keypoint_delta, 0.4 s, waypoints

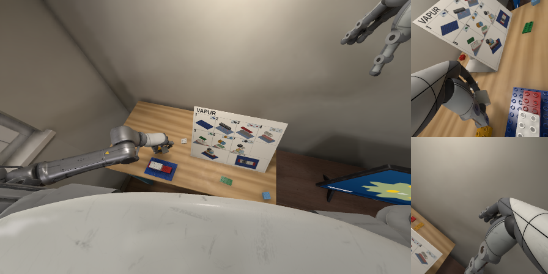R 360 190 327, 1 100 -1, 10 1 100, 104, tips 9 -10 133, 25 112 135, 7 113 135, -11 113 131. L -217 678 293, 1 100 0, -88 1 -47, 13, tips 16 -31 122, 18 -72 123, 7 -49 68, -11 -46 60. Base. Head 6 60. Camera 765, 0 88 48, 100 0 0

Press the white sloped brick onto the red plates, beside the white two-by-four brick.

R500500500 L499500460516500501481501503t501473489i506527486m500500500r500501501 B500500500
